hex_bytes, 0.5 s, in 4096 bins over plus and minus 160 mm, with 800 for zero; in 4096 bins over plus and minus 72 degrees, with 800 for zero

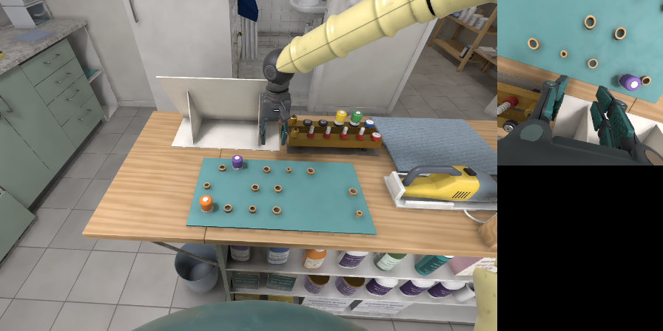R 81 500 620, 1 100 1, -100 1 4, 51. Base. Camera 622, 0 72 70, 100 0 0

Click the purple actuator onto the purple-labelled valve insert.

949C4592F8008008008AF800800800
